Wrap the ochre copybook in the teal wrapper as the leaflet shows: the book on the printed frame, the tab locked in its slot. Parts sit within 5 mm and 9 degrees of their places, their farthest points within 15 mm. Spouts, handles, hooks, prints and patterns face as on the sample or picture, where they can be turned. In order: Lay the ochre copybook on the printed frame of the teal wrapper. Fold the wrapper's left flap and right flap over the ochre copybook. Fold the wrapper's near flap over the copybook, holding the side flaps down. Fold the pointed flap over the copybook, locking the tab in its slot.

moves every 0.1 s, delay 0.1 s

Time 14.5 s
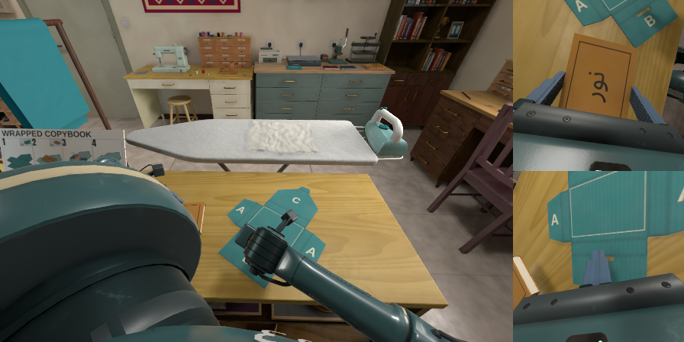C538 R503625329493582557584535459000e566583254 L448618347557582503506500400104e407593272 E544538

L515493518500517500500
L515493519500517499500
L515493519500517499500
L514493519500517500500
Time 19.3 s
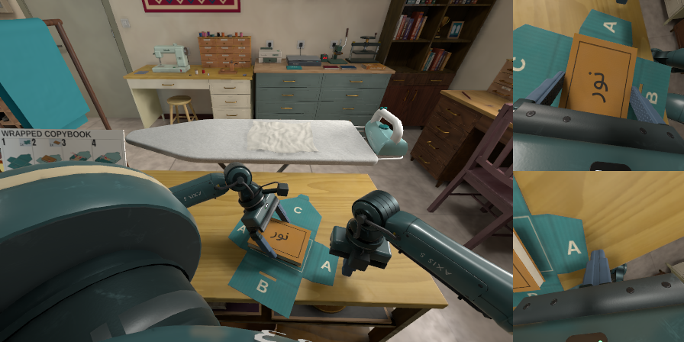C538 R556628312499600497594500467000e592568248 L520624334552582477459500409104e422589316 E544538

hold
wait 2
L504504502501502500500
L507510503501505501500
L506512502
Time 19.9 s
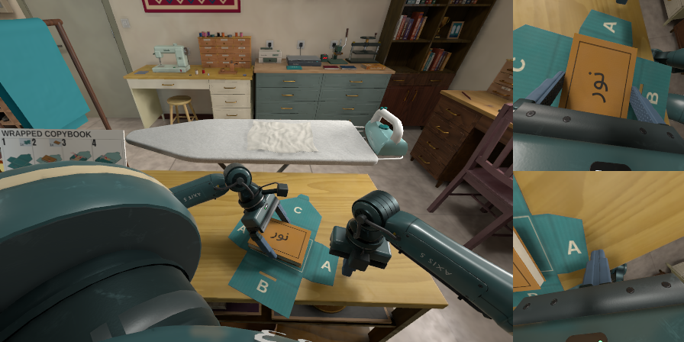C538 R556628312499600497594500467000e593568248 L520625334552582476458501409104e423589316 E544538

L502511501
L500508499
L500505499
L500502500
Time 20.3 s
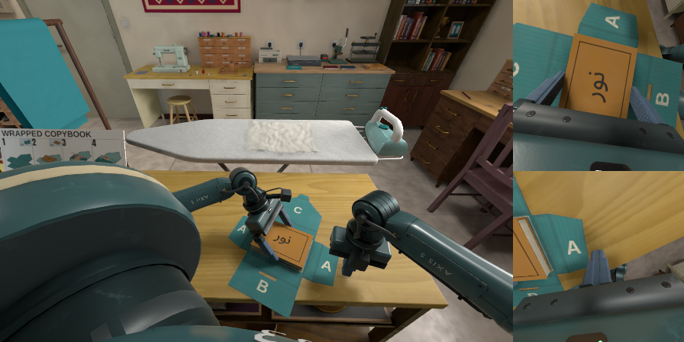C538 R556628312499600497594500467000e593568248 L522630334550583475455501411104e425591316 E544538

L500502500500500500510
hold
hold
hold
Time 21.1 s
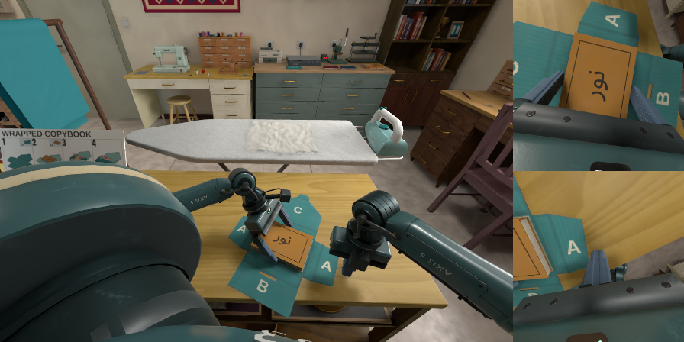C538 R556628312499600497594500467000e592568248 L521629335550583475455501411110e425591316 E544538

L488482506500499500460
L486487509499493503460
L486495512498486507460e493494499
L487499513498483508460
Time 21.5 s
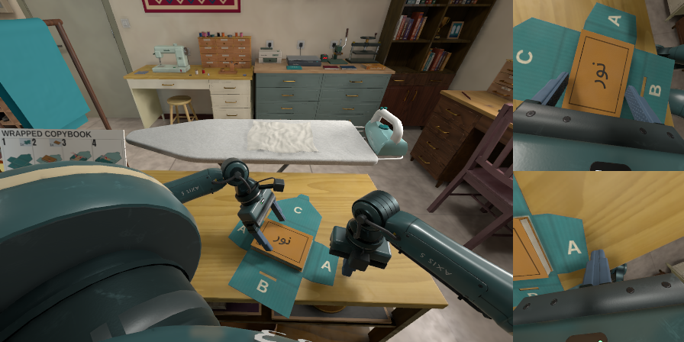C538 R556628312499600497594500467000e593568248 L516624338550584478461499408091e421586317 E544538

L486499513498482508460
L485499513497482509460
L485499513497482509460
L486500513498482508460
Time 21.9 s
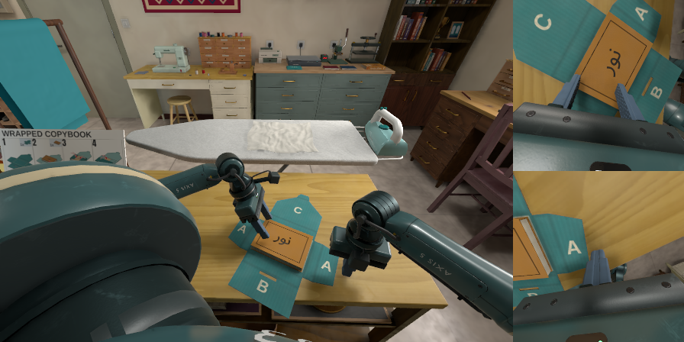C538 R556629312499600497594500467000e592569248 L510623343544589487486492401055e419584317 E544538

L486500512498482508460
L485499512498482509460
L485499512497483509500
L485499512497483508500
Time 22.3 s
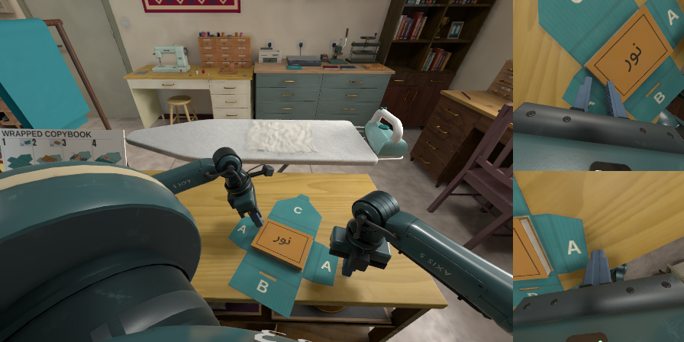C538 R556629312499600497594500467000e592569248 L504623348535593494514489402019e417581318 E544538

L485499512498482508500
L485500512498482509500
L485500511498482509500
L485501510497482509500e503500503
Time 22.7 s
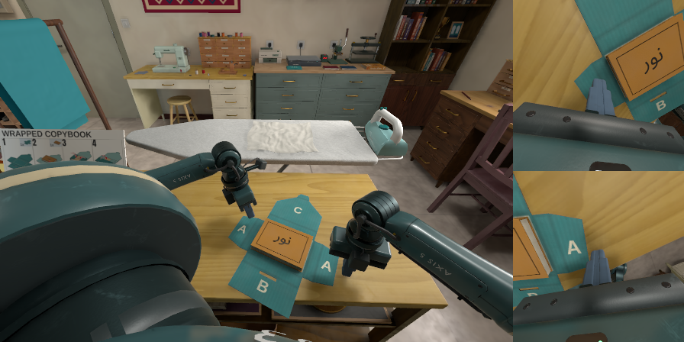C538 R556629312499600497594500467000e592569248 L498623353524597498540488409000e417579320 E544538

L486503509497482508500e504502503
L487505508498483508500e505503503
L487506507498483509500
L488506505498482509500
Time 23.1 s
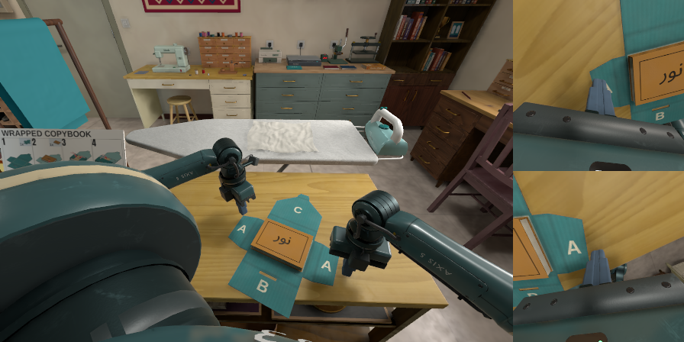C538 R556628312499600497594500467000e592568248 L492624357513599500563492423000e418579321 E544538

R499500500500501500500 L489507504498482508500
R497499498500503500500 L489508504497482508500
R495500495500505500500 L489509504497483508500
R496507496 L493513503499490505500
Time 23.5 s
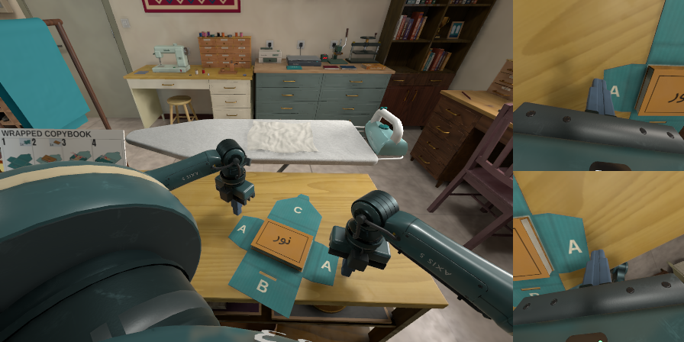C538 R556628311499600497593500464000e592569248 L487627359501600498582498442000e421580322 E544538

R498514498 L497516501500496502500
R500515500 L499516499
R500511500 L500512499
R500506500 L500506500500501500500
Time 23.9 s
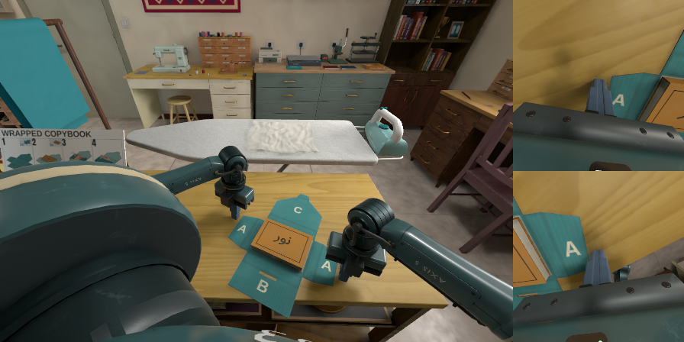C538 R555633310499600496593500462000e592571247 L486633359498600497585500448000e422582322 E544538

hold
hold
R497500502 L504502498
R494500504 L508500496
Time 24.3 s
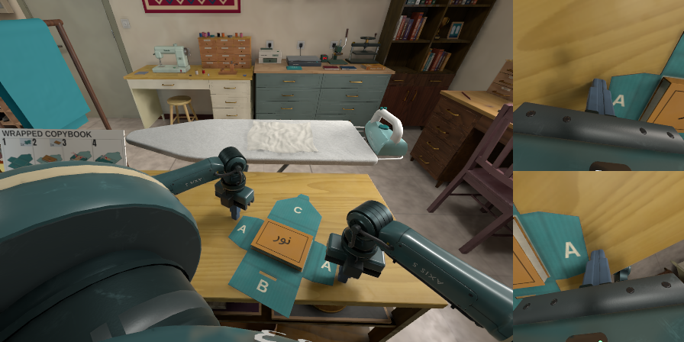C538 R555634310499600497593500462000e592571247 L486633360498600497585500447000e422582322 E544538

R494500504 L509499495
R496500503502500499500 L506499497501500499500
R498500502508500497500 L503499499506500495500
R498499502514500495500 L502499499512501491500e480497484
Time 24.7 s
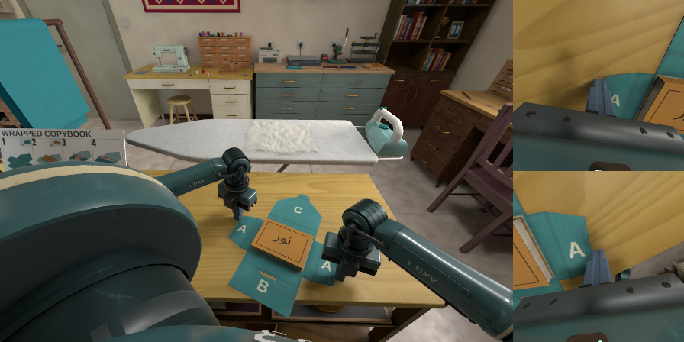C538 R553634311500600498593499462000e590571248 L488633358498600499585501448000e423583322 E544538

R497498501518499494500 L502498498516501490500
R496498501518500494500 L502497498516500489500
R495498501516504494500 L503497498514496491500
R495498501514508495500 L503497497512491492500
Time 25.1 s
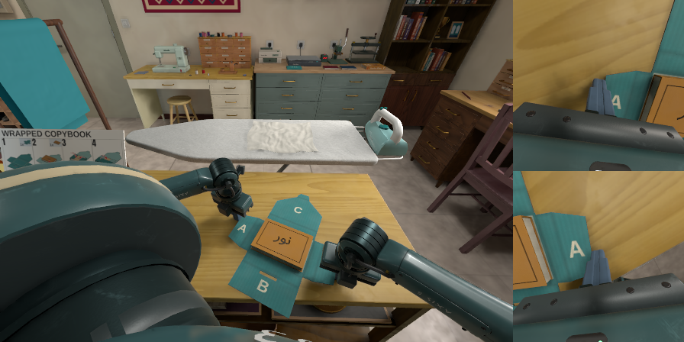C538 R553633311510597521592499461000e595572244 L488632358511597520586501448000e414582315 E544538

R495498501511511496500 L502498497509489494500
R496497501509511497500 L501497497507490495500
R496495501509506497500 L501496498504493497500
R495492501511502496500 L503493498
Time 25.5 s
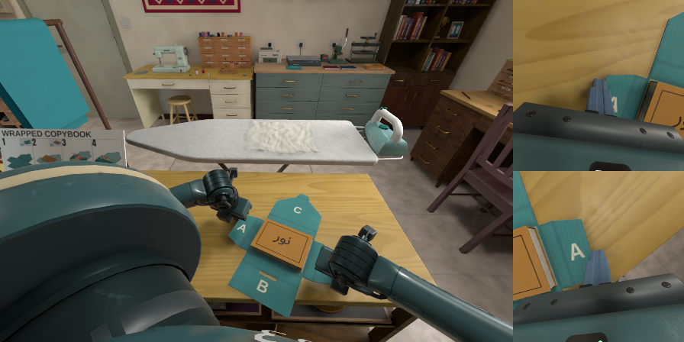C538 R553633311521593531585499447000e595574242 L488632358514593534592501462000e411584308 E544538

R494488502511500495500 L505489497
R492484503511500494500 L507485496
R488480506510499495500 L511482494
R484479508508499497500 L514481492
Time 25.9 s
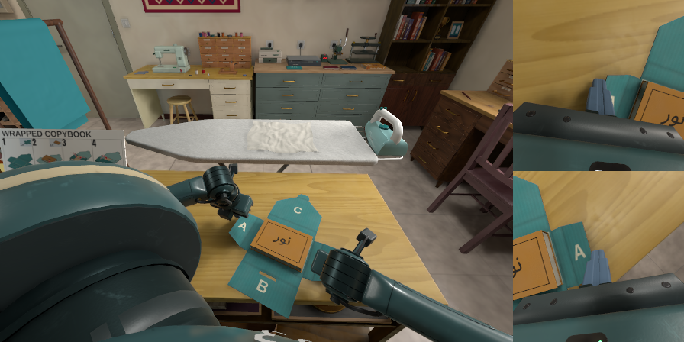C538 R552627311529585544584499446000e595574242 L489627357513593535593501463000e412584308 E544538

R481480510507499497500e490489515 L517482490498501500500
R480483510507500497500e487483520 L519485490497501500500
R480486510507500496500e486480521 L520487491497500501500
R481489510506499496500e485482519 L520491490496500501500
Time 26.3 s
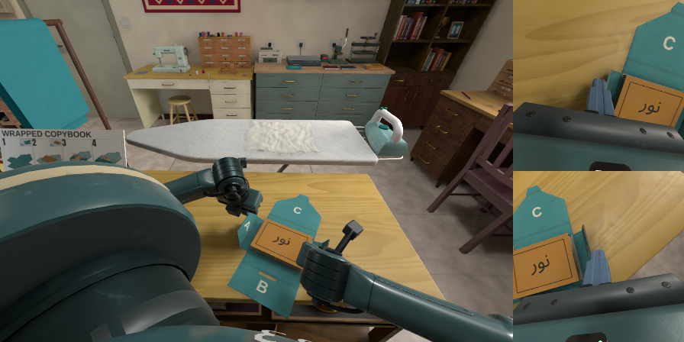C538 R544620315533579552584500446000e591569248 L496620353513593533593500462000e417585314 E544538

R481493511506498496500e484488516 L520495490494501501500e521503517
R480497511506496497500 L521499490493502502500e521498519
R479502511505491496500 L520503491492503503500e521497519
R481505511504486495500 L519506491491503503500e521498517
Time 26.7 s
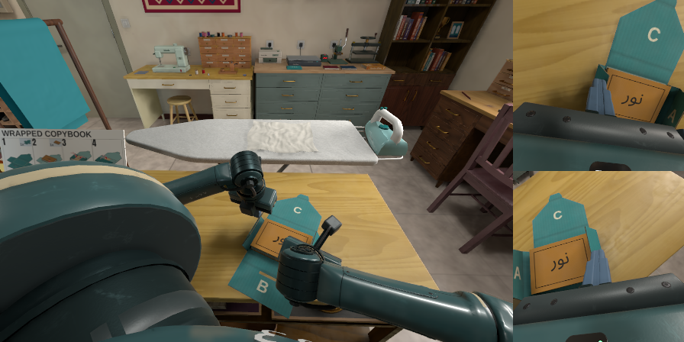C538 R536618319535572560587499450000e585564255 L504618349510596525592500461000e426587321 E544538

R483509510502482494500 L517510492489502504500e521499515
R485511509502481494500 L515513492488502505500e522499513
R487513508501481494500 L513514494489504505500e518497511
R490514506501481494500 L510514495491505504500e514497510
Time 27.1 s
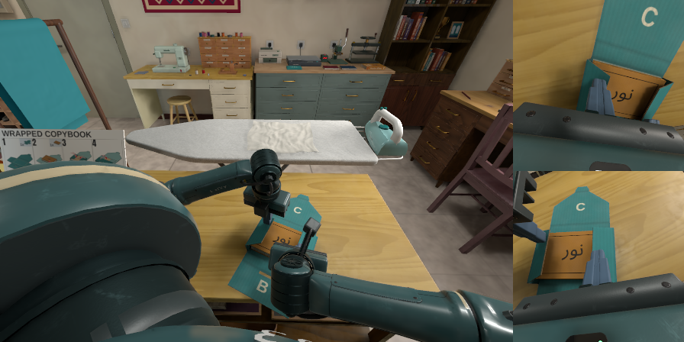C538 R529621323525567570596493473000e582563257 L511622346504599510591500458000e435586328 E544538

R493513504500483495500 L506512497493503503500e510499506
R497513502499486495500 L504509498495501502500
R498507502499491497500 L506504497496500499500
R500503501 L511502495497500496514
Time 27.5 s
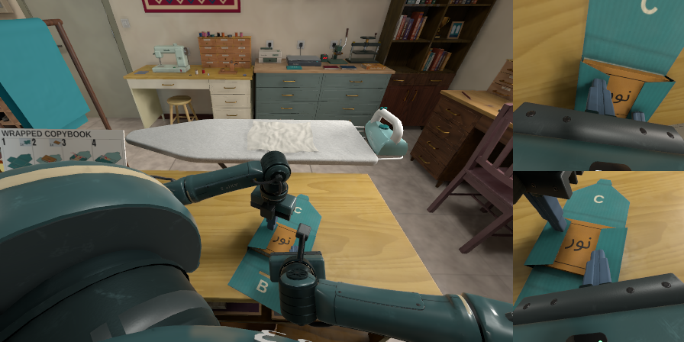C538 R526626325513565575599486495000e583562257 L513626345500600500589500454000e440585330 E544538

L514501493498500496500
L514500492499500498527
L513500493
L511500495500500500522
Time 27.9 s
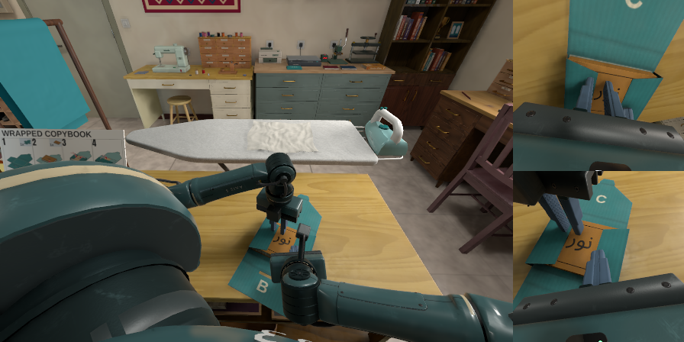C538 R526626325512565575599486497000e584562257 L519626342504600497589495454022e443588330 E544538

L509500496
L508500496500500500518
L508500496
L507500497500500500519e505498503
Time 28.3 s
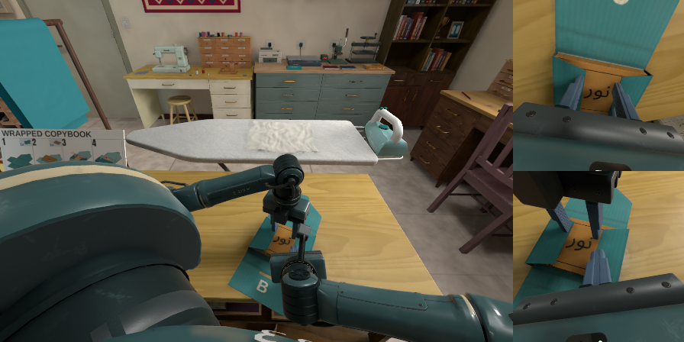C538 R526626325512565575599486497000e584562257 L523626340504600498589495454053e447589330 E544538

L505502498501500501500e505495505
L501504500502500503500e505494505
L500505500502500503500e504495505
L500504500501500502500e502496504
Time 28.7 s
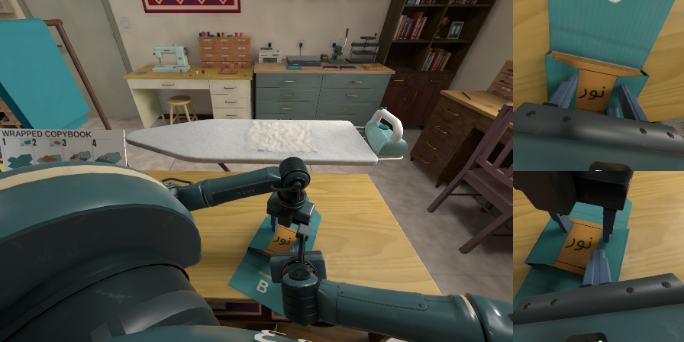C538 R526626325512565575599486497000e584562257 L524627339501600500589499454067e450588332 E544538

L500504500e500498502
hold
hold
R499494497498493499500 L500501500
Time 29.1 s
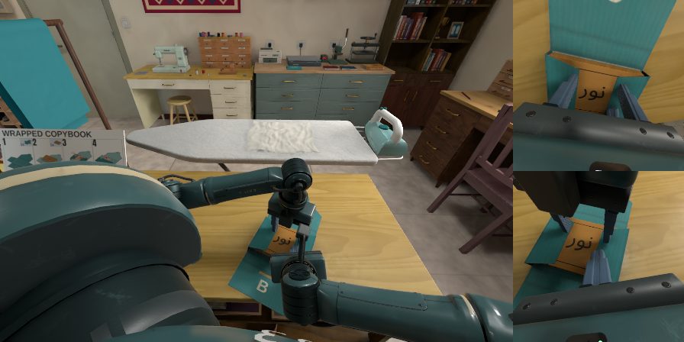C538 R526626325512565575599486497000e584562257 L524627339500600500589500454067e450587333 E544538

R498487494498485498500 L499498500500500500500
R499488490498481498500 L498498500
R499496485497481499500 L497499501500500500503
R499501483496481500500
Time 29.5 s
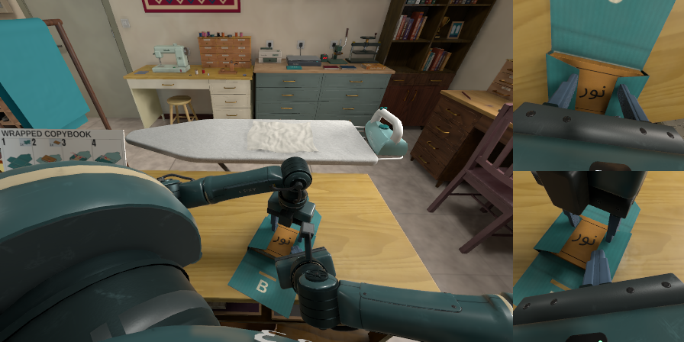C538 R526622322498567574597483518000e589556255 L524626339500600500589500454067e450586333 E544538

R500503483495481500500e517482490
R500503483495482501500e515480491 L500503500
R500503482495482501500e515486489 L500505500
R500503482495481502500e518491485 L500506500
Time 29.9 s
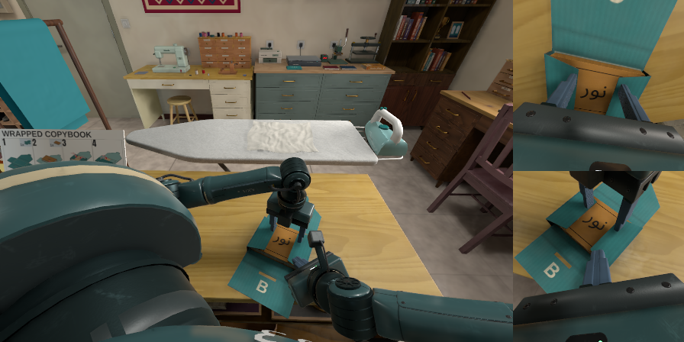C538 R525623314478571567589486544000e597549251 L523627339500600500589500454070e449586333 E544538

R500503483495481502500e515490487 L500506500
R500503483496481503500e511487490 L500507500
R500503483496481503500e509485492 L500508500
R501503483497481503500 L500509500
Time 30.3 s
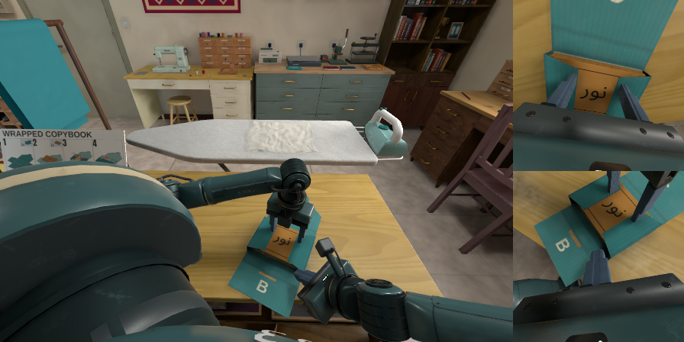C538 R525624307459573554574492567000e603545246 L524627340500600501589500454070e449587333 E544538

R500503483498481503500 L500510500
R500502484499481503500 L500511500
R500503484500482502500 L500512500
R500503484501487501500
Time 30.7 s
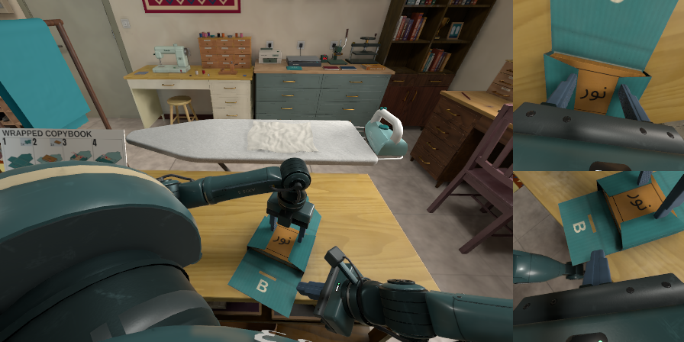C538 R525624300443571540553496584000e603535246 L524627340500600501589500454070e450586333 E544538

R499504483504493499500
R497507483509497496500e526539473 Le498503497
R496511484513499493500e529563461
R495515485515500492500e522574455
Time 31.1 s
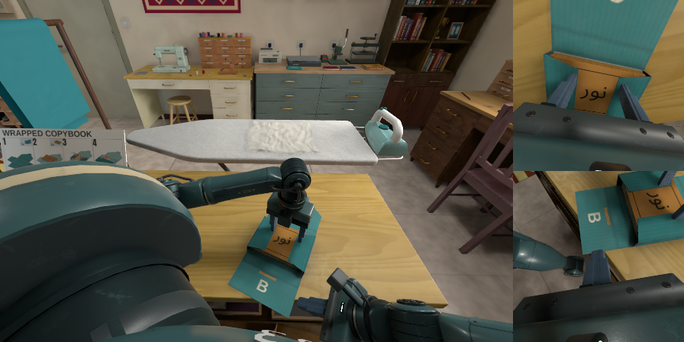C538 R525626293441570541545485588000e607539242 L524627340500600501589500454070e450587333 E544538

R495516487516500492500e510571456
R497511493511500495500e503545471
Re500517488
hold
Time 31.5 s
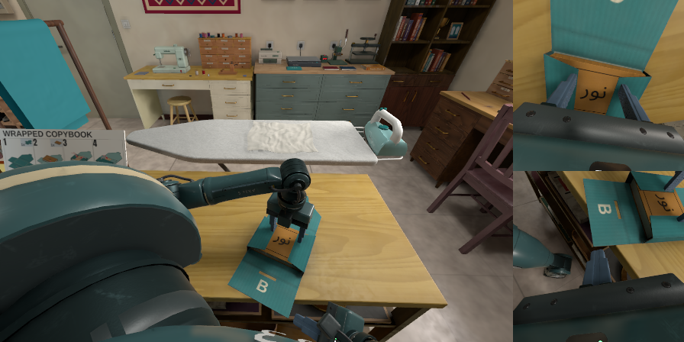C538 R523632288448566554543465584000e612566226 L524627340500600501589500454070e450587333 E544538

R500501501
R500502500
R498509500e497511497
R496517501e494522493
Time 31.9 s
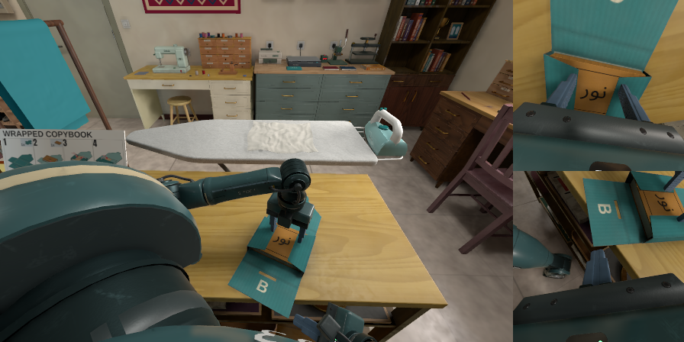C538 R523632288448566554543465584000e612567225 L524627340500600501589500454070e450587333 E544538

R491518504e490527495
R488513507e488524499
R489503507e491514502
R494493505e496505501
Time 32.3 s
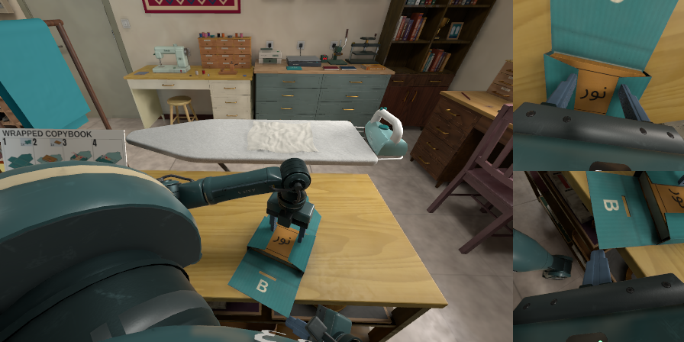C538 R519638289448566554543466584000e609576223 L524627340500600501589500454070e450587333 E544538

R498483504e501498500
R500480505
R504481510
R506486515500500500510
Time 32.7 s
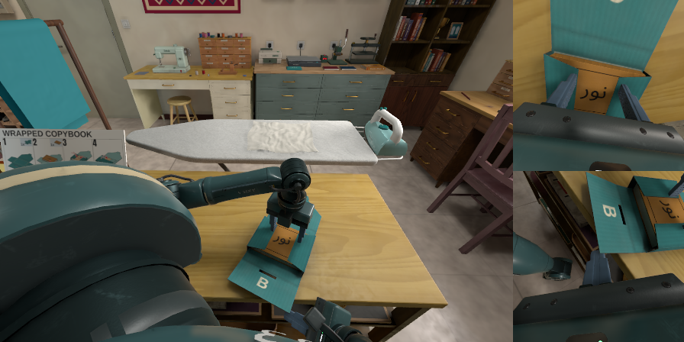C538 R519632291448566554543466584000e609576224 L524627340500600501589500454070e450587333 E544538

R507491518503500498500
R507494517507500496521
R507496516512500494500e497516489
R506496515515500493518e494527481
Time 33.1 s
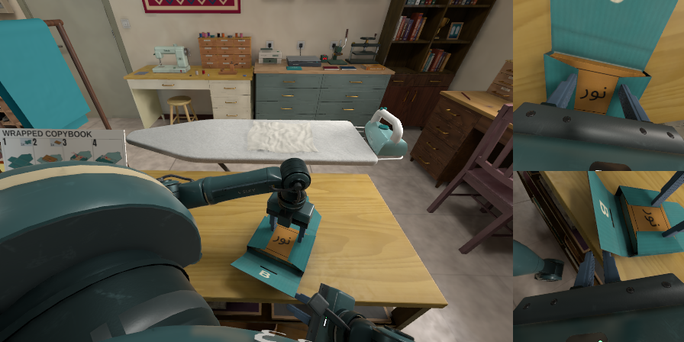C538 R521628297450564558541458581020e609572226 L524627340500600501589500454070e450587333 E544538

R504496516516500492500e488536477
R501495517516501491514e476551469
R498497516514501492500e459565458
R498499514513501493500e443568452
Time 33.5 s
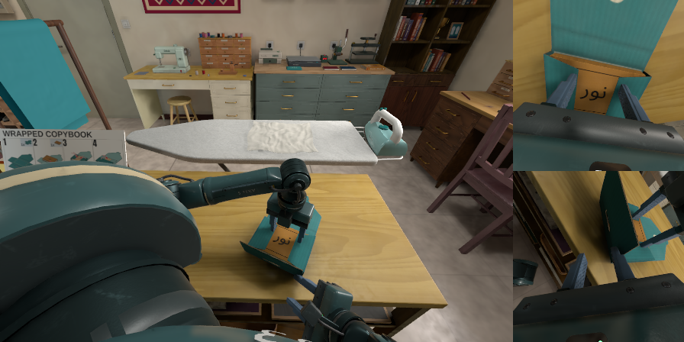C538 R523626303458555572535437569042e604587216 L524627340500600501589500454070e449587333 E544538

R500502512511501493500e437556456
R501503511508501494500e445539469
R502502510505501496496e461522484
R503500510e481509497
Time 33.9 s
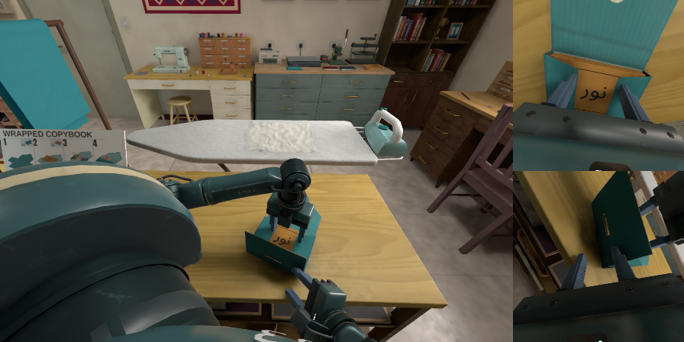C538 R523626307464548580530425559043e581610200 L524627340500600501589500454070e450587333 E544538

R503498509498500501489e496501507
R503498508492500504500e505497516
R503498508487500506495e508494521
R504498508484501508500e508492524
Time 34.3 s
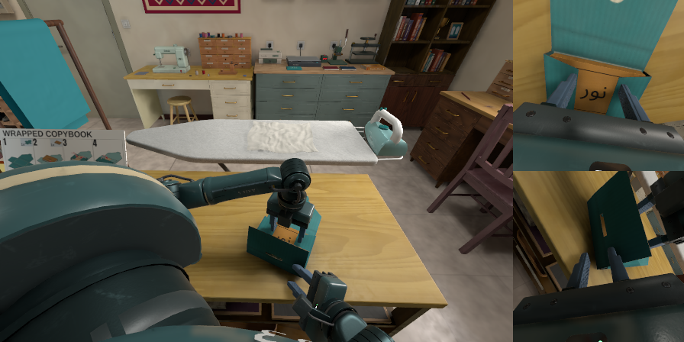C538 R525625310463551577532429563027e577611201 L524627340500600501589500454070e450587333 E544538

R504499508483501508495
R504500509482501508500
R504504508481501508500
R504507508481501509500
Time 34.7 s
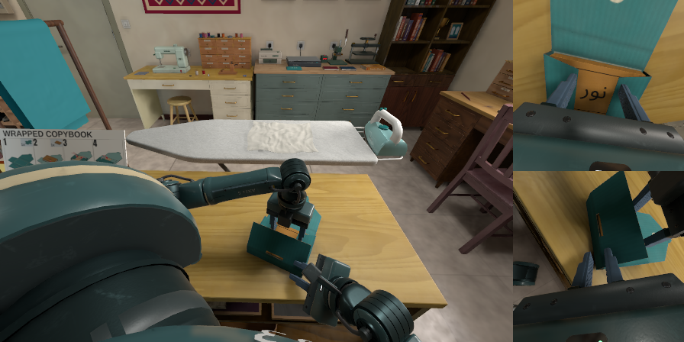C538 R526624312457564563539450577020e580608211 L524627340500600501589500454070e450587333 E544538

R503508506484501507500
R502507505491501504500
hold
hold
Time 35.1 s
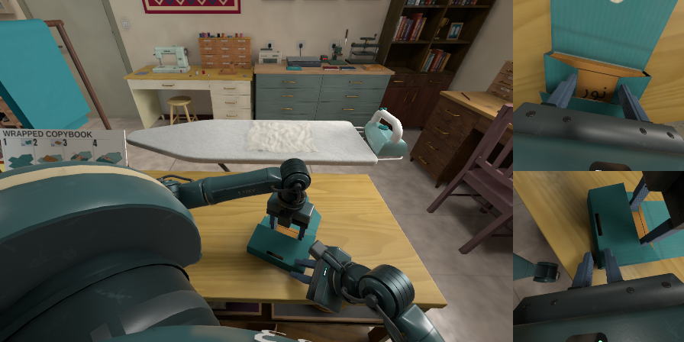C538 R526625313451570552543468584020e581605218 L524627340500600501589500454070e450587333 E544538

R504506505499500499500
R506507508
R508508510
R508507508
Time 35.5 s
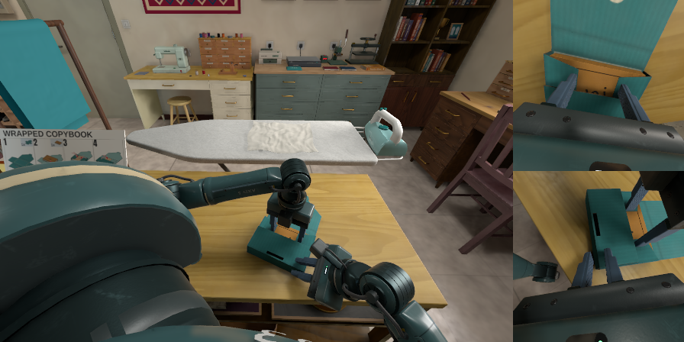C538 R527625315450570552543468584020e581605219 L524627340500600501589500454070e450587333 E544538

R506507505
hold
hold
R503508502 L499505499
R501509501 L500498500500500500500
